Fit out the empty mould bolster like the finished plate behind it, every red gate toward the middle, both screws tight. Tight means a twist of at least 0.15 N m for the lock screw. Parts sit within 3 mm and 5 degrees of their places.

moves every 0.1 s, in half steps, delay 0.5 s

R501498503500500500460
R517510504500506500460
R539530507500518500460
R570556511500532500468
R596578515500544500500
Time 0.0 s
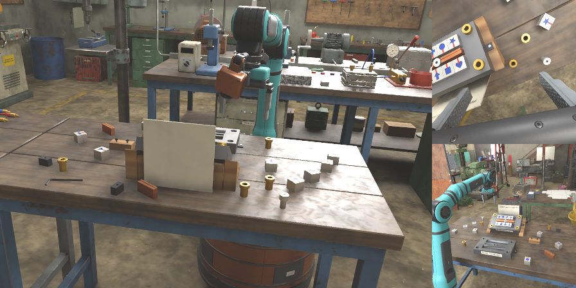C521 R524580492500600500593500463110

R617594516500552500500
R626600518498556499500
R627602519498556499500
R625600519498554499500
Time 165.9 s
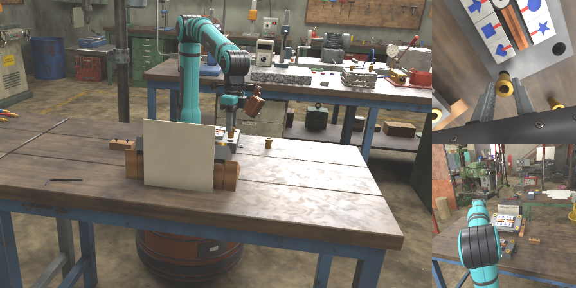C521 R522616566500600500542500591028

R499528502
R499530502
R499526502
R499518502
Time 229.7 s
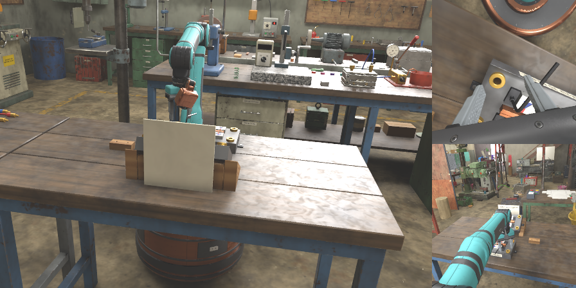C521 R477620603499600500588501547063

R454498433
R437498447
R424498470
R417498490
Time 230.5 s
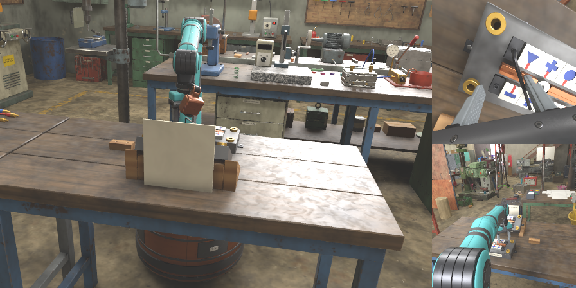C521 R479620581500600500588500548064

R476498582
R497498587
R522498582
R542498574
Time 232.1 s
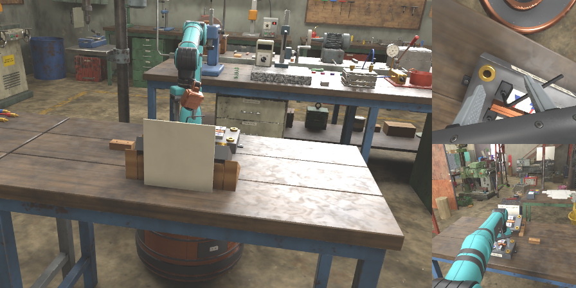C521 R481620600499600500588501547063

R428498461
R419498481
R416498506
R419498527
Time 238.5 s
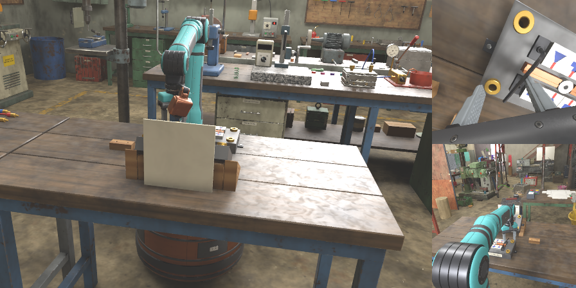C521 R470620580501600500588499547064

R540498576
R559498562
R574500540
R582498522
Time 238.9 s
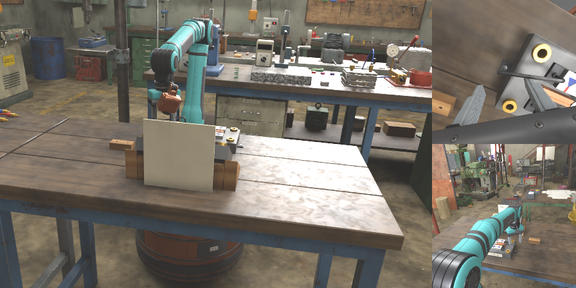C521 R461621589501600500588499547063

R584498497
R582498476
R569500452
R554500435
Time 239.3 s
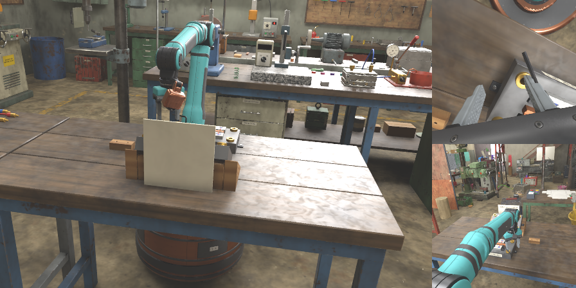C521 R465621601500600500588500547063

R533500423
R514498418
R494498426
R482498437
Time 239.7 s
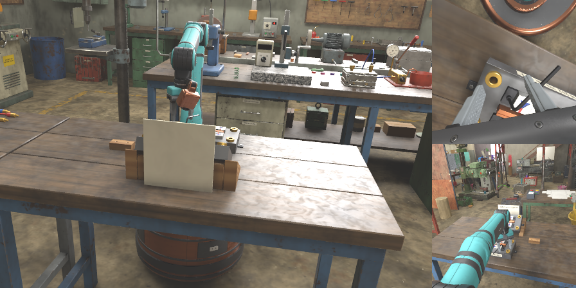C521 R478620603499600500588501547063

R474498456
R475498469
hold
hold
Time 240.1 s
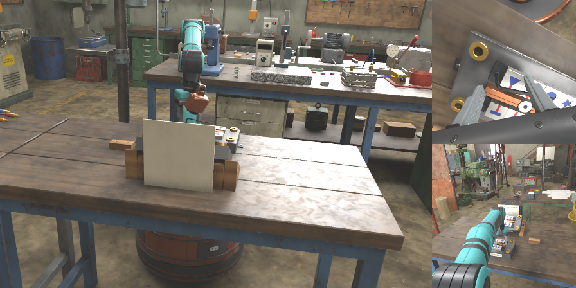C521 R485621591500600500588500547063

hold
hold
R508496510505496503500
R518494520510492507500
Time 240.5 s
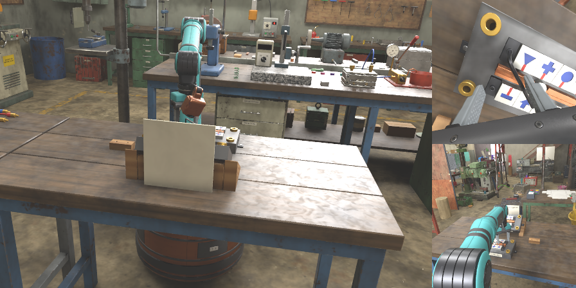C521 R482621583500600500588500547063

R528492526515488510500
R530490530515486510500
R526492525513488509500
R520494521510490507500
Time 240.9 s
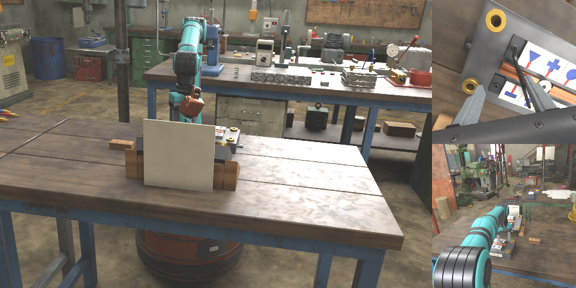C521 R481621581500600500588500548064

R513496513
hold
hold
R501498503500500500460
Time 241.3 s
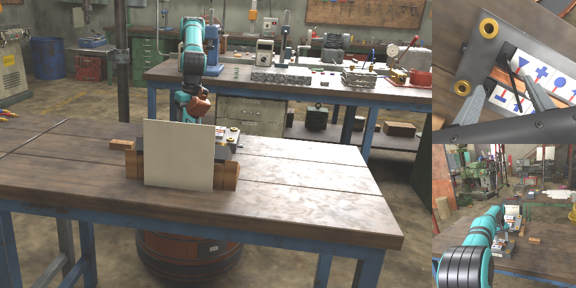C521 R485620585495600507585500553063

R501498503500500500460
R499498502500500500460
R499498502500500500464
hold
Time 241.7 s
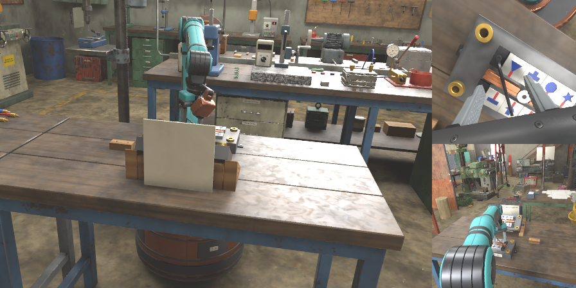C521 R487619587492599510583501556063

hold
hold
hold
R499494504488502492500
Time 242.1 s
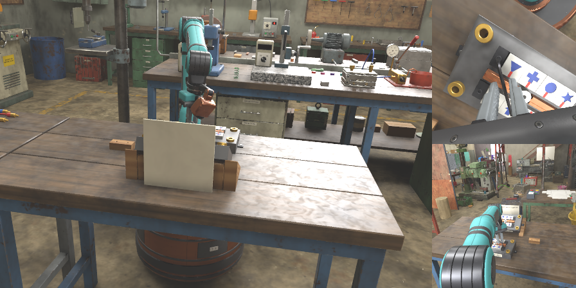C521 R487619587492599511583501556007

R497490505480504487500
R495488504478514485500
R490490500484524492500
R487494498493536496500
R485498497498542499500
R485498497500546500500
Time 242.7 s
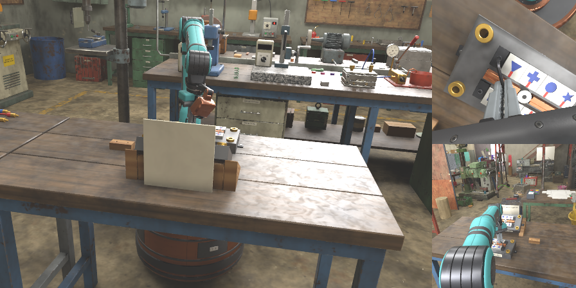C521 R487619587493599510583500556004

R485498497499546502500
R484498499499548502500
R484498499499548502500
R483498500502548501500
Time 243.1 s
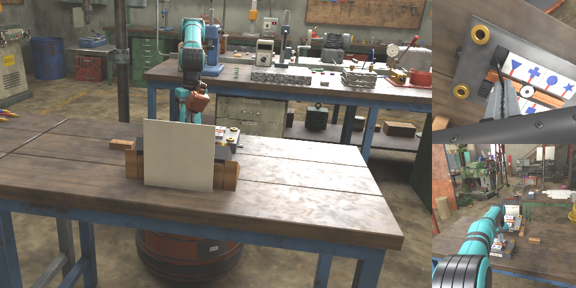C521 R486618587500600500589500546004

R483500500502548501500
R482498502502548501500
R483498503502548501500
R482498505499548502500
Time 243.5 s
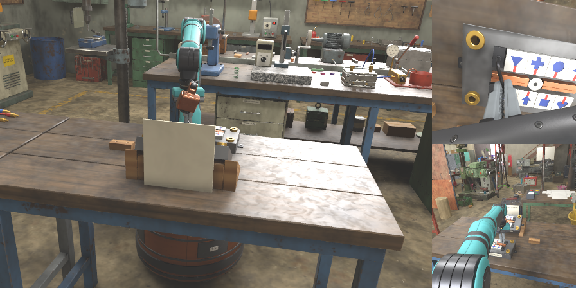C521 R483618586500600499598500519004

R484498506499548502500
R483498508499548502500
R483498508502546501500
R484498509502544501500
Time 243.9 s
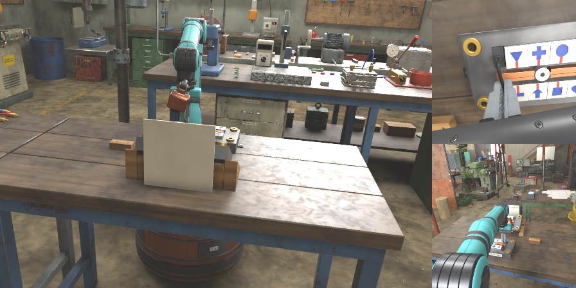C521 R480618586501600500600499492004

R487498508502538501500
R491498506502526501500
hold
hold
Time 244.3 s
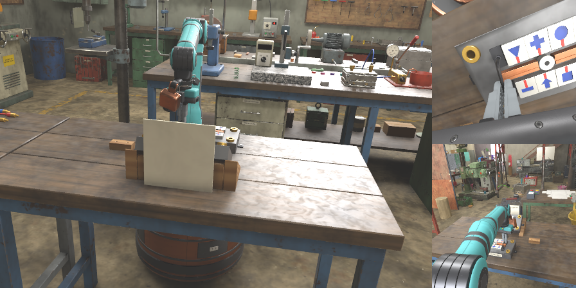C521 R478618587500600499594499467004

R498498503
hold
hold
R502498501501494506500
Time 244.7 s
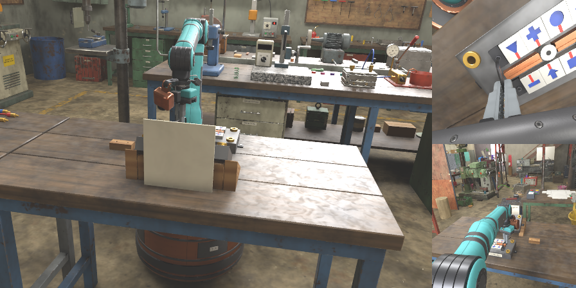C521 R476618587500600500587500450004

R506498499503484509500
R509498497505476511500
R509498497505474511513
R508498498503480507500
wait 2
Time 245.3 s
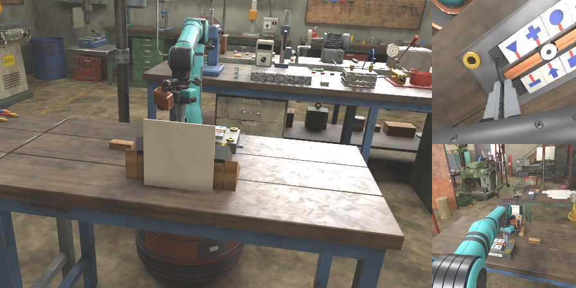C521 R476618587500600500586500450004

R502496501
R500484500
R499470502499500497500
R499464502495500489500
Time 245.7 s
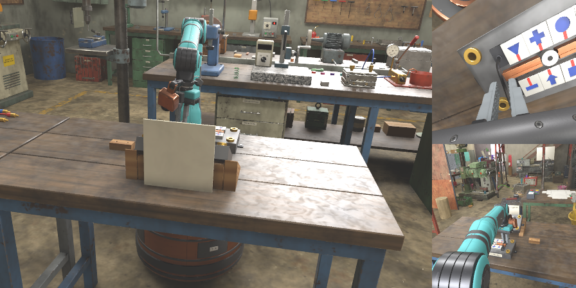C521 R477618587494600502592507461017

R499468502491502477500
R499482502486502467500
R497494501483504457500
R497504501481504453500
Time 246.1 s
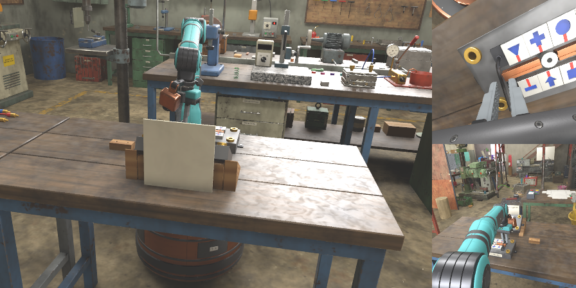C521 R478617587493600502593507463017

R497508501482504449500
R497510501480504440500
R496512499477504431500
R493512500472506423500
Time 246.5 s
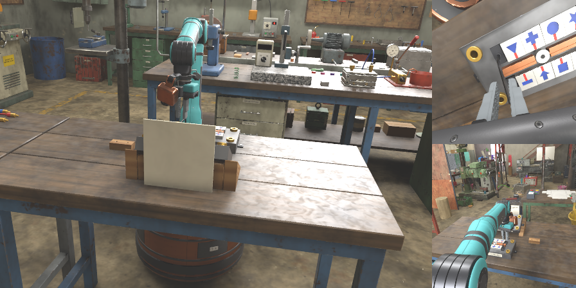C521 R477613586503600499593497462017

R490508500471506418500
R488506499470506417500
R487502501471506418500
R487502501474506424500
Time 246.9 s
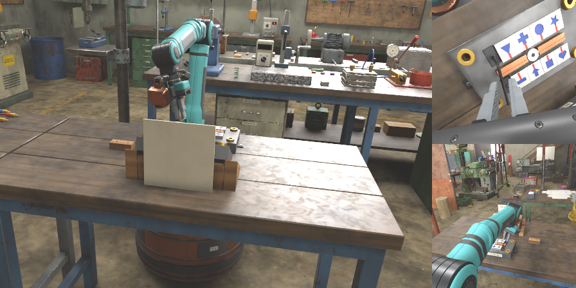C521 R477614586526596490588472462017

R486500503478504432500
R488500504482502444500
R491500503485500454500
R495500504488500461500
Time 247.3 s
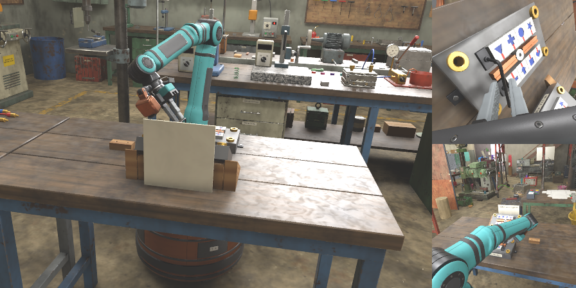C521 R476616586567570475562429468017

R499500502489500463500
R504500498491500470500
R509500497494500477500
R509500497496500485500
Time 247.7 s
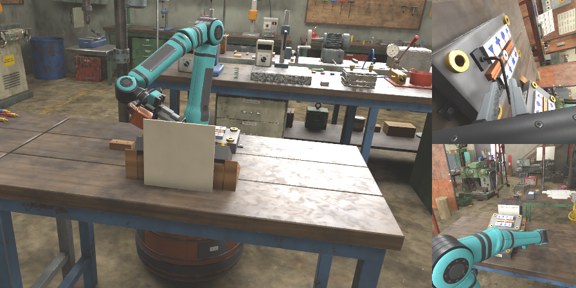C521 R473616586587535465529407478017

hold
hold
R502498501
hold
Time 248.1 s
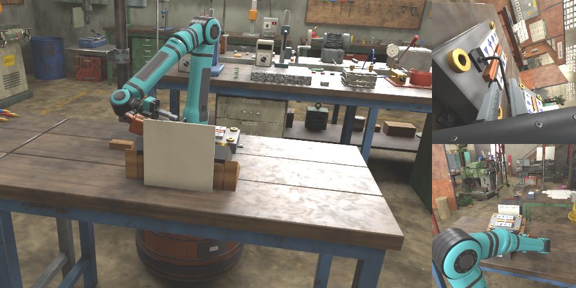C521 R473617586592514464508402484017

hold
hold
R508500498502500501500
R518500495503500499500
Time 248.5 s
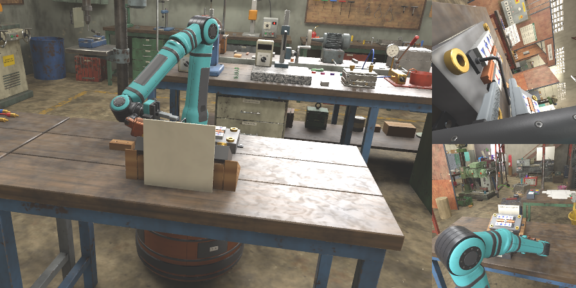C521 R474617586593507463502401486017

R522502493
R522500493504502498500
R515500496
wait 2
R502498501500500500483
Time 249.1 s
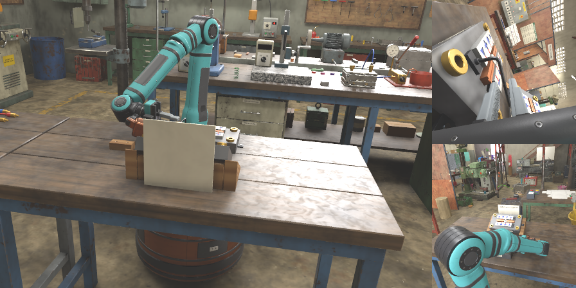C521 R475617585593507463502401485017

hold
hold
hold
hold
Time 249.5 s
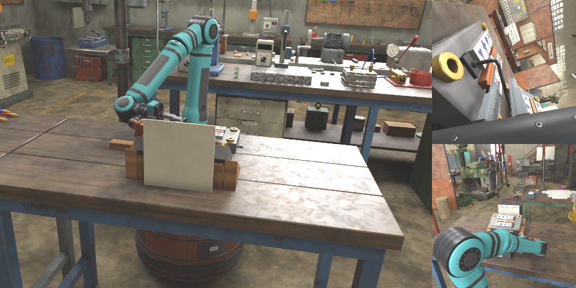C521 R477617584593507463501401483017

hold
R502496504492498504500
R504488505486498507500
R502472504486498507500
R498454499488498507500
R485440483487498515500
R468438461481496528500
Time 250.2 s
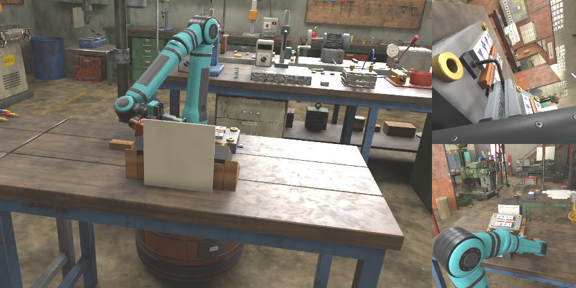C521 R477617584593507463501401483004

R449460436472494544500
R432488418465490556500
R421512403458484566500
R412526394456478572500
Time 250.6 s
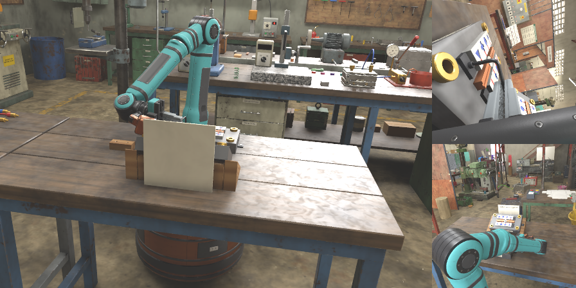C521 R478615584593508463504401489004

R407530391455472573500
R404532389457466575500
R402532388460460574500
R402532388462456573500
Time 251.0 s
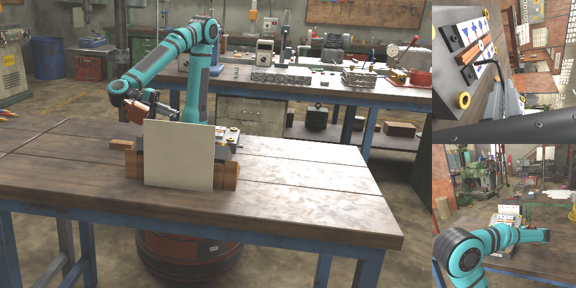C521 R471607576591522464525403503004

R401530389465452573500
R401530389469448571500
R401528389472444570500
R401528389477440569500
